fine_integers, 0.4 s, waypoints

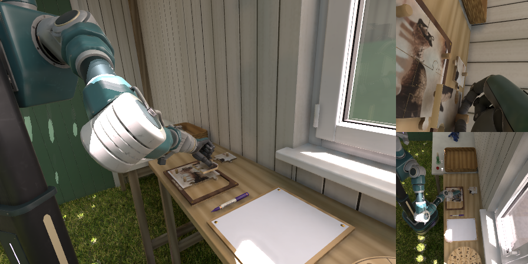R 302 -417 72, 19 -65 -74, 97 25 4, 1, tips 18 34 106, 20 56 108, 6 45 63, -11 43 56, -22 41 51. Base. Camera -377 -584 422, 91 29 -30, 28 -96 -9
30159,-41733,7174,15371,19473,-5518,114,1787,3422,10622,1975,5579,10802,604,4492,6260,-1054,4253,5608,-2191,4133,5071,0,0,0

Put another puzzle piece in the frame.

27896,-46137,4374,15501,19406,-5526,0,1855,4116,10273,2052,4866,10335,603,4442,6325,-1078,4276,5580,-2149,4133,5065,4,-5,6
